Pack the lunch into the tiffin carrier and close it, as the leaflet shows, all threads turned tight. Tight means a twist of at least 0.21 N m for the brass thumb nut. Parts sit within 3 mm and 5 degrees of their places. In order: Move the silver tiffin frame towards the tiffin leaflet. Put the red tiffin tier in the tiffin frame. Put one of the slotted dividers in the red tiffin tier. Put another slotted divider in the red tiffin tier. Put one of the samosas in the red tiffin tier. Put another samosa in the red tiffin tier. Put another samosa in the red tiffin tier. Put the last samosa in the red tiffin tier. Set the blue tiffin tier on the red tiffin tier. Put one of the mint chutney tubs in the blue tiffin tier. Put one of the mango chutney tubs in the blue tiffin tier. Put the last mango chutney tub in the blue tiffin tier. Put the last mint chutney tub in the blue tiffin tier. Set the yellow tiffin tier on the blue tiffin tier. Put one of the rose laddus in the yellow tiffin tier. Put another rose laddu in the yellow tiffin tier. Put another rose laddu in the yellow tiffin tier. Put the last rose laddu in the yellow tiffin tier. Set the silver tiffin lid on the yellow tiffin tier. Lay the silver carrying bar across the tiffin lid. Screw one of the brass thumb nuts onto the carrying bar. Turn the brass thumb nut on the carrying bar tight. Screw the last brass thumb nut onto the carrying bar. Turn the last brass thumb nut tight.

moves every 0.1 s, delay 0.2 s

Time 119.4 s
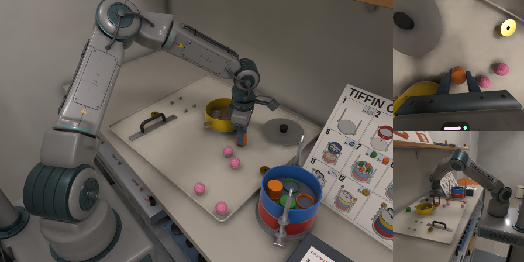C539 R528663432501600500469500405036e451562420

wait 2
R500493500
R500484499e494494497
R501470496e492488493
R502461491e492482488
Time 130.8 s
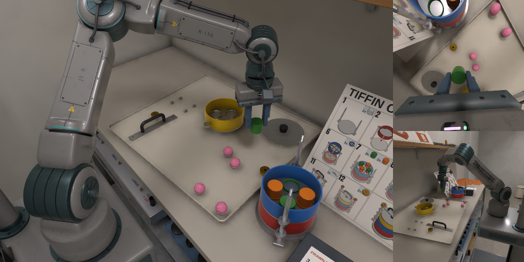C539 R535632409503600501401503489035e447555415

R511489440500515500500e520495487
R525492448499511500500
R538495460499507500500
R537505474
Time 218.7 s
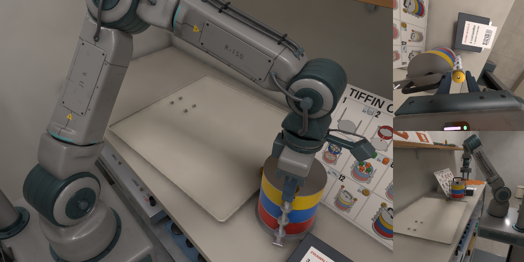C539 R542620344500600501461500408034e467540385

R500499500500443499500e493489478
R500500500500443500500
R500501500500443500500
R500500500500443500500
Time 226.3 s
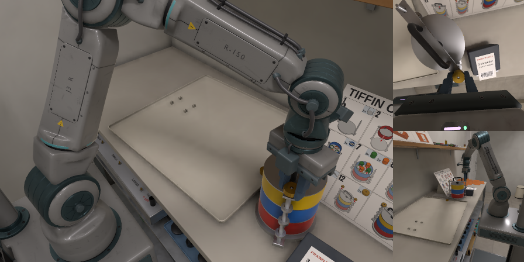C539 R542620345501600501550500413027e463533371

R499500500500558501500
R499500501500558501500
R499500501500557501500e510518527
R499500501500557501500
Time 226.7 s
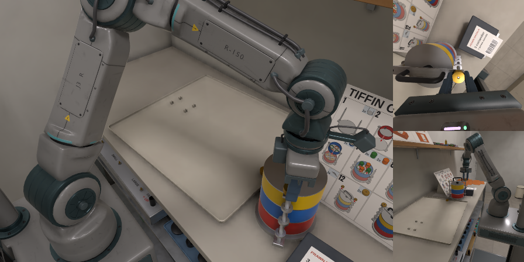C539 R542620344500600501467501406027e466538381

R499500501499557501500
R500500501500557501500e512524525
R500500501500557501500
R500500501500557501500
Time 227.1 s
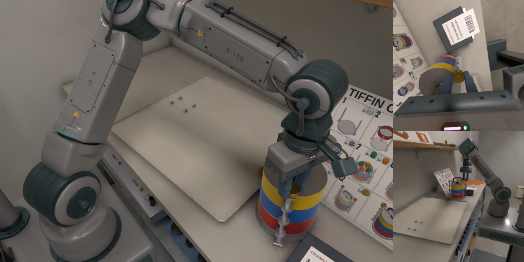C539 R542620344501600501407501463027e470546392

R500500501500558501500e513526519
R500500501500558501500
R500500501500557501500
R500500501500557501500e513527514
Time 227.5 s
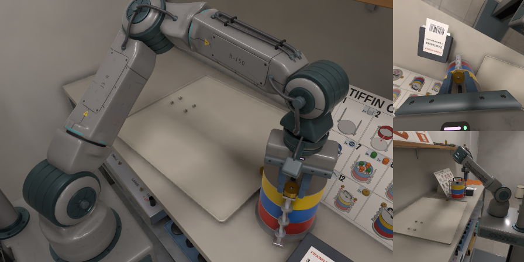C539 R542620344501600501411500546027e475556401

R500500501500557501500
R501500501500557501500
R501500501500557500500e513526508
R501500501500545500500
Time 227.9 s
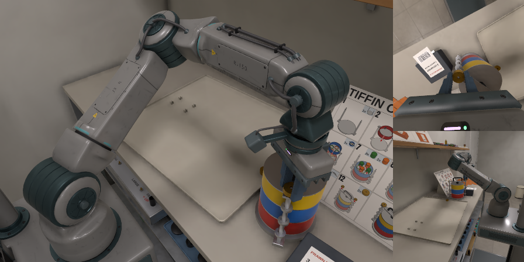C539 R542621344500600501476500597027e481567407

R501500501500522500500
hold
hold
R501500501500500500510
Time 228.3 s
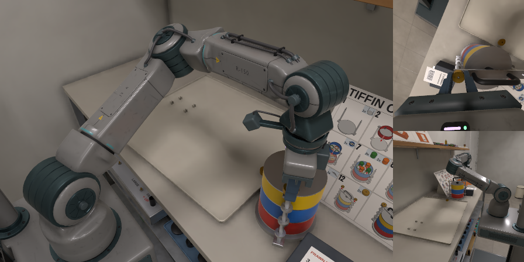C539 R542621344501600500527499596027e484575410

R501500501500500500507
hold
hold
R499500499500496500500
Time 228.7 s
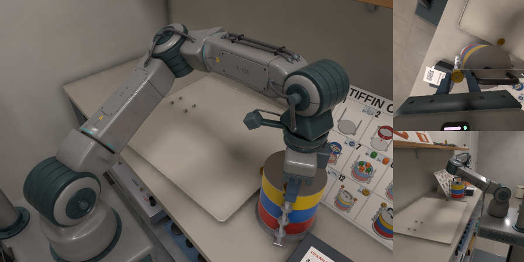C539 R542621345501600500527499596034e484575410

R499500500500476500500
R500500500500454500500e492481494
R500500499500444500500
R500500500500443500500e489476491
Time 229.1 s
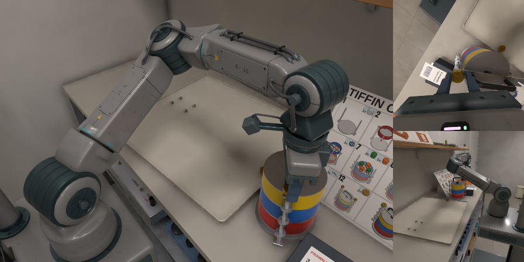C539 R542621345500600501503499600035e483573409

R499500500500443500500
R500500500500443500500e487476488
R500500500500443499500
R500499500500443499500e487475484
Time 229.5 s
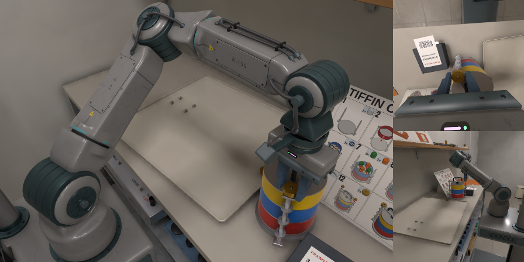C539 R542621345500600500427500568034e478563405

R500499499500443500500
R500500499500443500500e489477480
R500500499500442500500
R500500500500442500500e489478477
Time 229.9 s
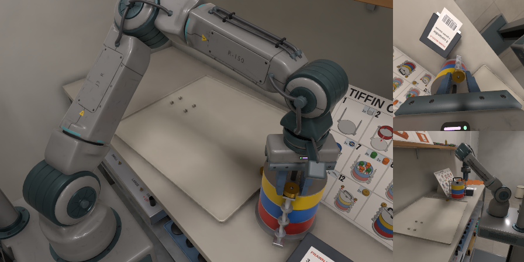C539 R542621345500600500401500490034e473552398

R500500500500443500500
R500500500500443500500e490481476
R500500500500443500500
R500500500500443500500e492485476
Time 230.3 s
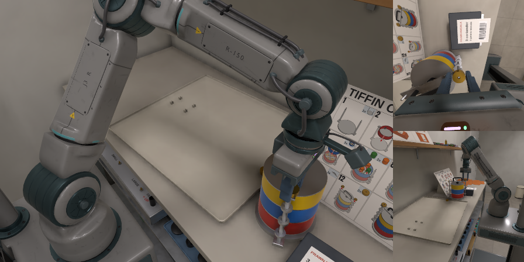C539 R542621345500600500443500418034e468542388

R500499500501443500500
R500499500501443500500e493488477
R500500499500443499500
R500500500500443499500
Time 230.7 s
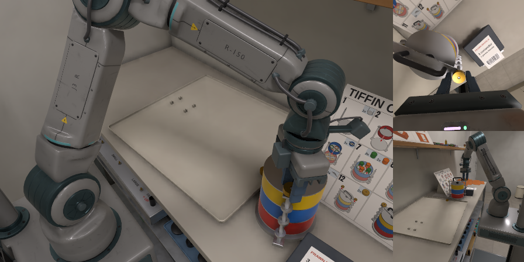C539 R542620345500600501525501403034e465535377

R500500500500443500500e496494483
R500500500500447500500
R500500500500466500500
R500499499500488500493
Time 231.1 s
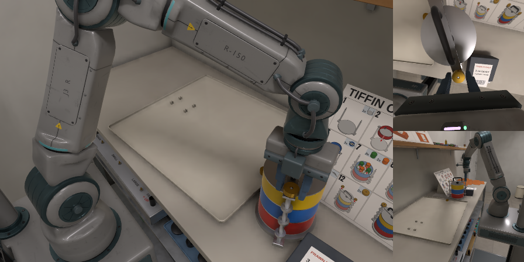C539 R542621345500600500589500454034e462532368

R500500500
R501501501500501500493
hold
R500500500500504500500
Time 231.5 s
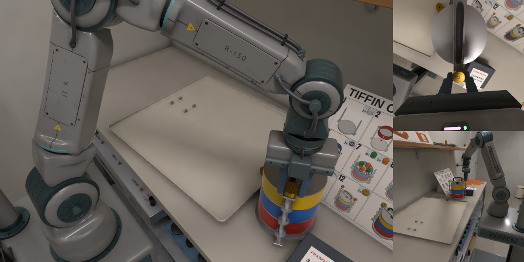C539 R542620345500600500596500473028e462531366

R500501500500523500500
R500501500500544500500e503504514
R500501500500554500500
R500501500500556500500e505508521
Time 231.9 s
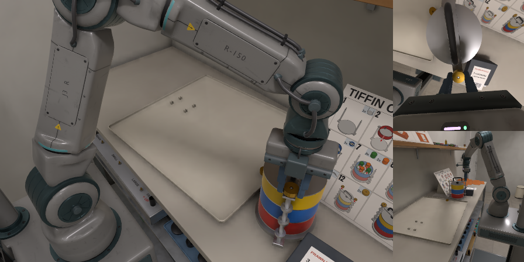C539 R542620345500600500588500452027e462531367

R500501500500556500500
R500501501500556500500
R500501501500556500500e507513524
R500501501500556501500
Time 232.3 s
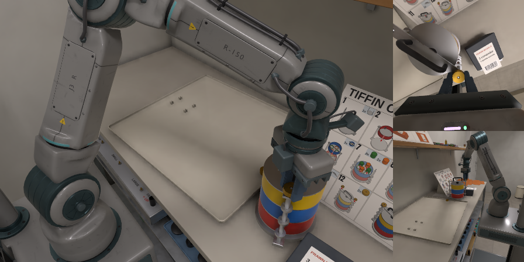C539 R542620345501600501524500403027e464534375

R500501501500556501500
R500501500500557500500e510519527
R500500501500557500500
R500500501500556501500
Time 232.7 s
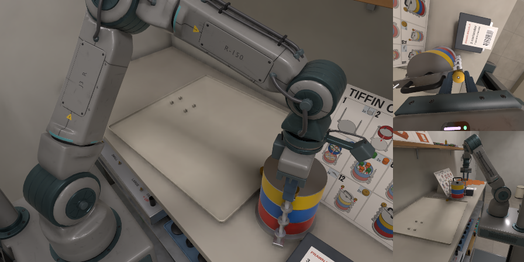C539 R542621344500600501444501417027e467540384

R500500501500555501500e513524524
R500500501500556501500
R500500501500556501500
R500500501500555501500e513526519
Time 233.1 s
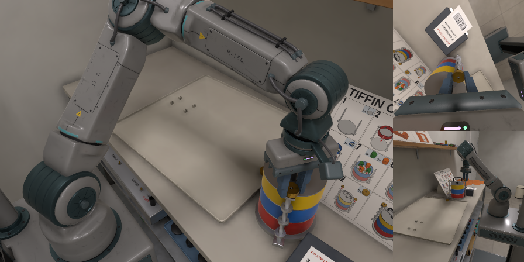C539 R542621344501600501401501486027e471549395

R500500501500555501500
R500500501500556501500
R500500501500556501500e513526513
R500500501500556501500
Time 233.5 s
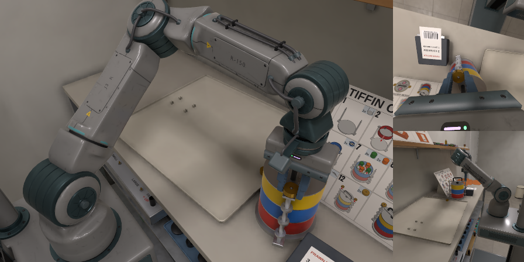C539 R542621344501600501423500563027e477559403

R500500501500555501500
R500500501500552501500e512523508
R500500501500533500500
R500500501500513500504
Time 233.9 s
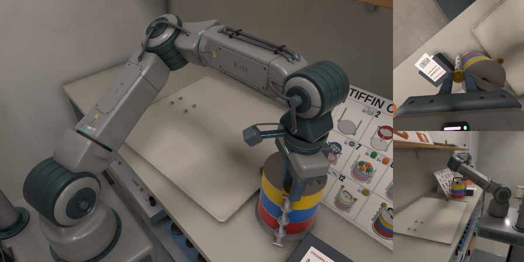C539 R542621344500600501493499600027e482570408

hold
hold
hold
hold
R500500501500500500510
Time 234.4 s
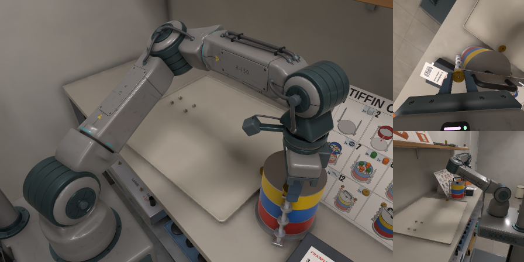C539 R542621344501600500513500599028e484574409

R500500501500500500506
hold
hold
R499496500
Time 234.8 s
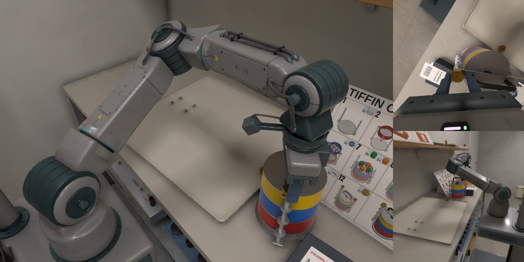C539 R542621345501600500513500599034e484574410

R500488500
R500475502500497500500
R500461506500492500500
R500460513500482500500e480467490
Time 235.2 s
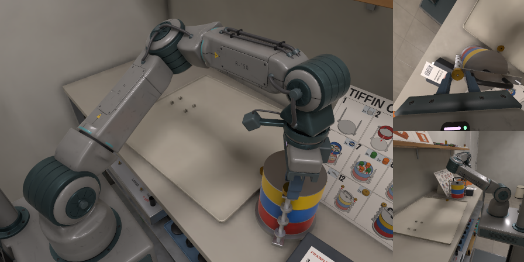C539 R542617345501600500513500599034e483573409

R500473521500470500500e474468493
R500485526500462500510
R500491529500460500500
R501494529500460500500
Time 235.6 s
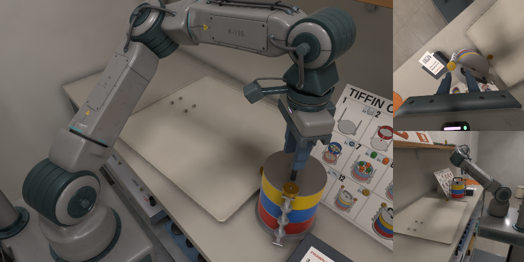C539 R542603352501600500479500598034e475561406

R501498528500460500500e482488500
R501502528500461500500e483490500
R500506529500461500500e484491500
R500510529501460500500e485492500
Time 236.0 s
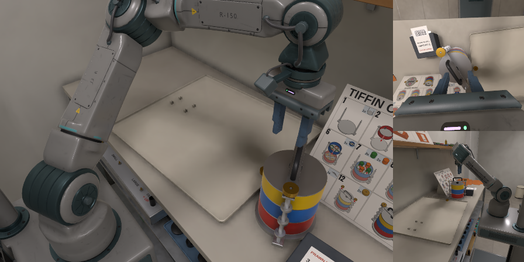C539 R542601364500600500427500569044e466554406

R500516529501460500500
R501522528500461500500
R501528528500461500500
R501533529500460500500
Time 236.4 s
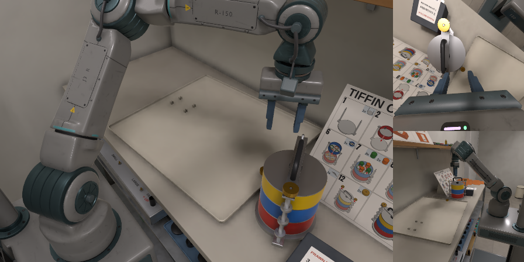C539 R542607377500600501401500516044e459551406

R500538528500460500500e496502504
R500543528500461499500e499506507
R500549528500462499500e503508507
R501553523500467500500e508511508
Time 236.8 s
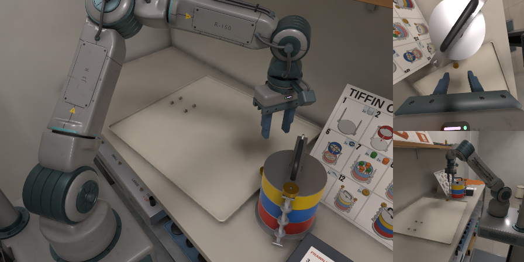C539 R542622389500600500409500457044e457550406

R501558516501476500500e512516510
R500555509501486500500
R500545504
R500531501
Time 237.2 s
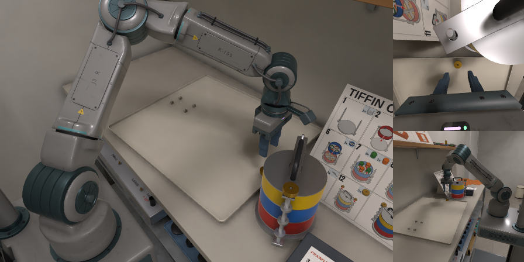C539 R542646398500600501436500423044e460555410

R500518500
R500509500
hold
hold
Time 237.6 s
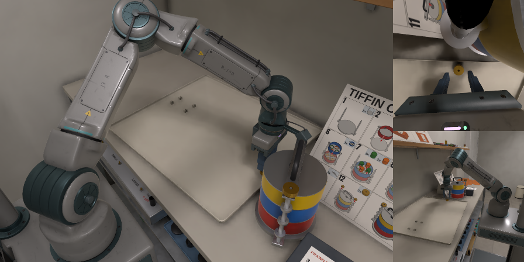C539 R542658399500600501437501422044e464560413

hold
hold
R500505500
R499511499
R499516499499499500500
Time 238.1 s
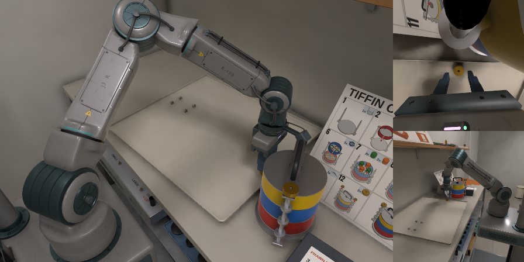C539 R542659399500600501437501422044e464561413

R500517499
R500514500
R500509500e501506504
hold
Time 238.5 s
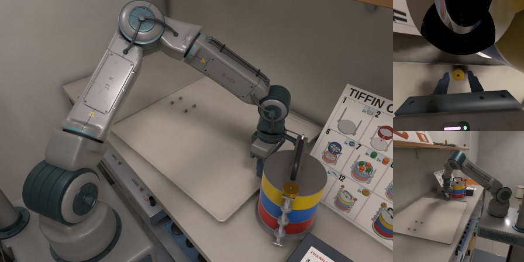C539 R542666399500600500438500422044e466563414

hold
hold
R500500500500500500494
hold
R500500500500500500494
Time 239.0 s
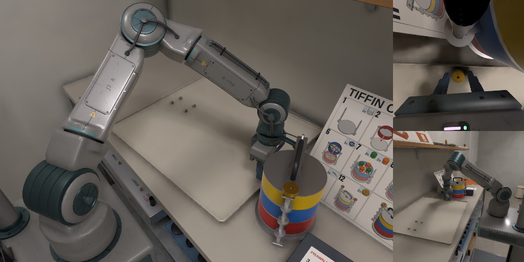C539 R542667399500600500438500422044e467565415

hold
R500500500500500500494
hold
R500500500500500500494
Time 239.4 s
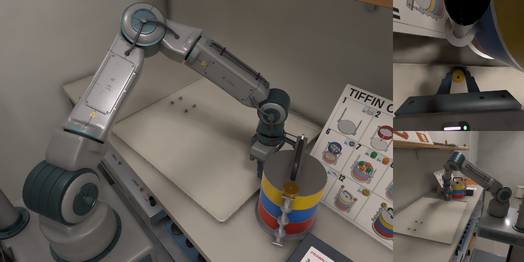C539 R542667399500600500438500422033e467565415

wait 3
R500492500
R499484499500498500500
R491477495500489500500
R482475490500478500500
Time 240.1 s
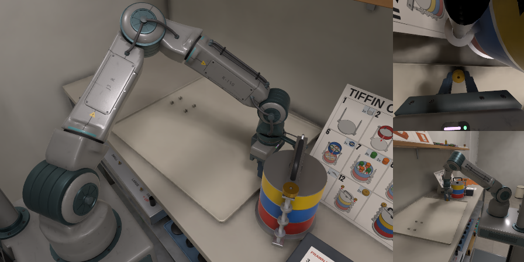C539 R542666399500600500438500422028e466564415

R474476486500468500500e478467481
R470481484500463500500
R468484485499461501500
R468484484499461501500
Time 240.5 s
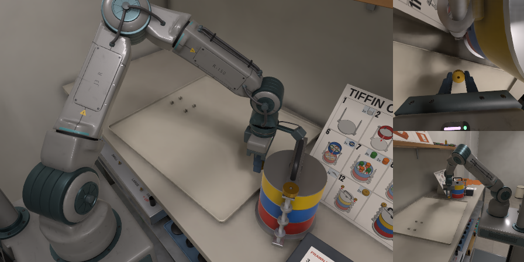C539 R535656395501600500464501407028e459553408

R469483484500461501500
R470483485500461500500e478471463
R474484486500461500500e479475463
R478484488499461501500
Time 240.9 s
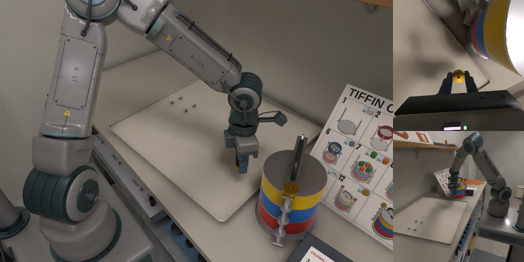C539 R521649388501600500521500402028e450538394

R483484489499461501500
R488483492500461500500
R493483495500461500500
R498484497500461501500
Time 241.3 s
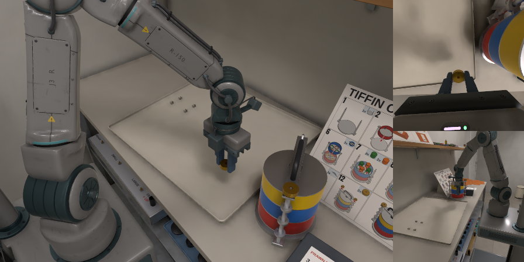C539 R512642382501600500572499431028e442528377

R504484499499461501500
R508483500500461500500
R513483503500461500500e502500499
R518484505500462500500
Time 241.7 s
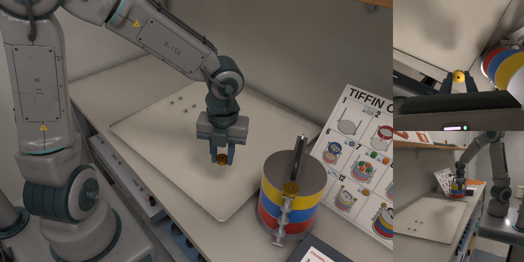C539 R510634381500600500599500483028e440525364

R523484508500461500500
R527483508500461500500
R529483509500461500500
R530484510500461500500
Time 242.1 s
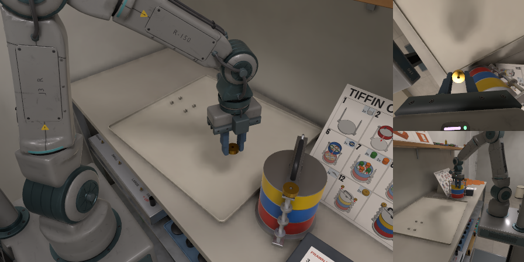C539 R518627383500600500592500540028e443525365

R532484509500461500500
R535484507500462500500
R544485501500466500500e530515516
R551488494500472500500e538519516
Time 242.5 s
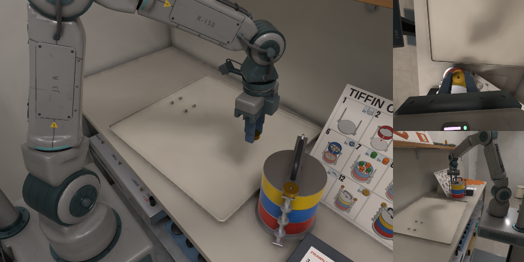C539 R531620387500600499554500584028e450528371

R547493490500483500500
R536497489500492500500
R522499492e519508496
R512500495e510503493
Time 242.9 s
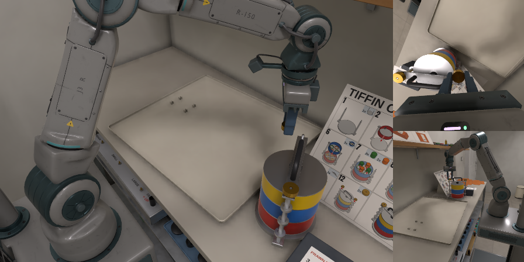C539 R550615386500600499516501599028e465535377

R505499497
hold
hold
hold
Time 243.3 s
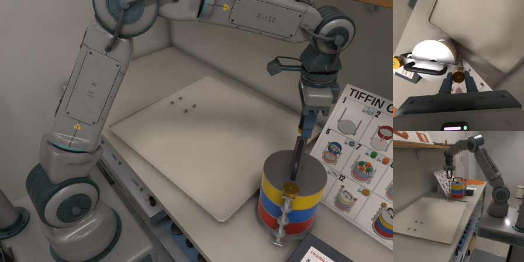C539 R557615383500600499514501599028e471538375

R500504501501501500500
R500508502502501500500
R500509501
R500507500
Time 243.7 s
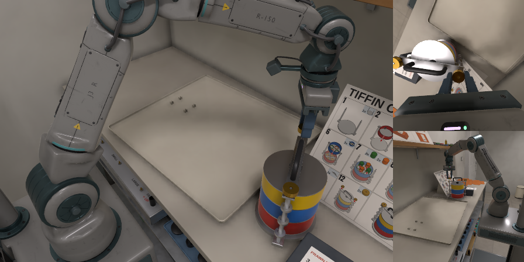C539 R557615384500600500515500599028e471538375

R500504500500500499504
hold
hold
hold
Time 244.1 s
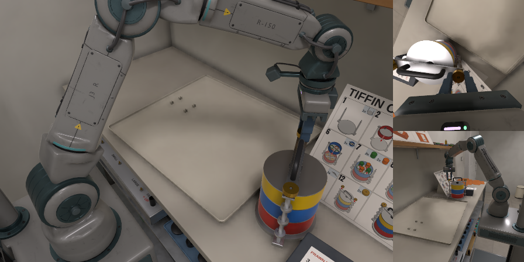C539 R557619384500600501515499599027e472538375

hold
R500503500
R500506500
hold
R500502500501504500500e502499495
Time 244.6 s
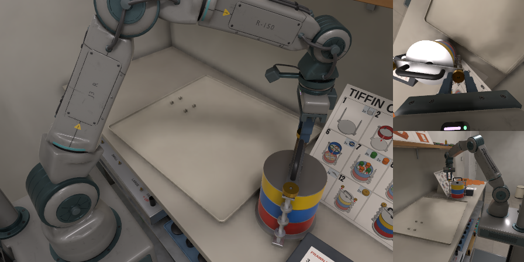C539 R557619384501600501515499599027e471538375

R500502500501524500500e501500498
R500502500501546500500
R500502500500557501500
R500502500500559501500
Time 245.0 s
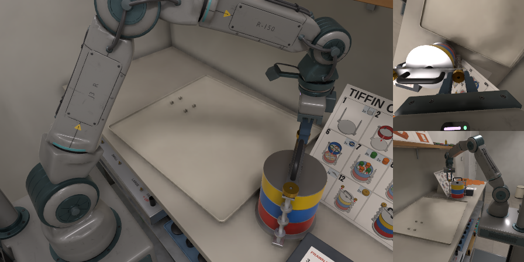C539 R557620384501600501538499592027e472538375

R500502500501559500500e499505515
R500501500501559500500
R500501500500559501500
R500501500500559501500e500509518
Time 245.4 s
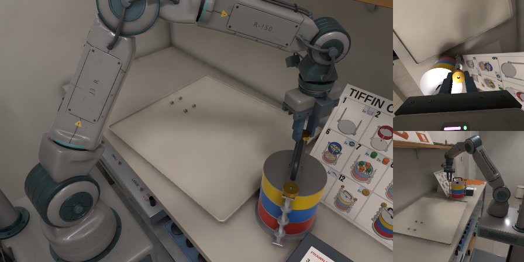C539 R557620384501600501595499531027e471540380

R500501500500559500500
R500501500500558500500
R501501500501558501500e501512519
R501501500501558501500
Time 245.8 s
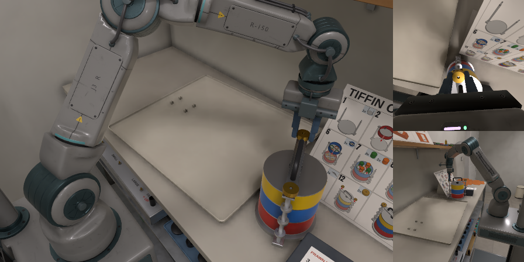C539 R557620384501600501585500447027e470543387

R501501500500559501500
R501501500500559500500e501514519
R501501500500558500500
R501501500500558500500e502516518
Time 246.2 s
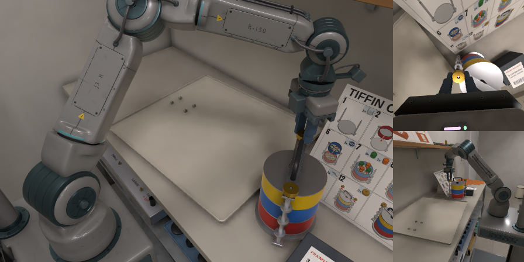C539 R557620384501600501515501401027e471548394

R500501500500558500500
R500501500501559501500e504518517
R500500500501559501500
R500500500500558500500
